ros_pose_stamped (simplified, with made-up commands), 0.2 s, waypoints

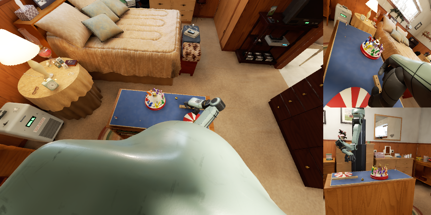R 541 -50 927, 0 2 -100, 42 91 2, 25, tips 22 26 128, 22 87 130, 8 53 90, -13 48 80. Base. Head 21 62. Camera 68 23 1726, 45 17 -88, 37 -93 0
pose: {position: {x: 0.5414, y: -0.0504, z: 0.9268}, orientation: {x: -0.215, y: -0.977, z: -0.012, w: 0.000}}
gripper: {position: 0.0254}
thumb: {thumb_x: 0.0216, thumb_y: 0.0255, thumb_z: 0.1284}
index: {index_x: 0.0222, index_y: 0.0874, index_z: 0.1302}
middle: {middle_x: 0.0077, middle_y: 0.0526, middle_z: 0.0896}
ring: {ring_x: -0.0134, ring_y: 0.0484, ring_z: 0.0799}
base: {forward: 0.0000, left: 0.0000, turn_left: 0.000}
head: {pan: 0.374, tilt: 1.081}

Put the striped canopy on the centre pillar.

pose: {position: {x: 0.5322, y: -0.0944, z: 0.9009}, orientation: {x: -0.210, y: -0.978, z: -0.002, w: -0.001}}
gripper: {position: 0.0258}
thumb: {thumb_x: 0.0217, thumb_y: 0.0253, thumb_z: 0.1284}
index: {index_x: 0.0222, index_y: 0.0879, index_z: 0.1305}
middle: {middle_x: 0.0077, middle_y: 0.0528, middle_z: 0.0902}
ring: {ring_x: -0.0134, ring_y: 0.0484, ring_z: 0.0806}
base: {forward: 0.0002, left: 0.0000, turn_left: 0.000}
head: {pan: 0.372, tilt: 1.081}
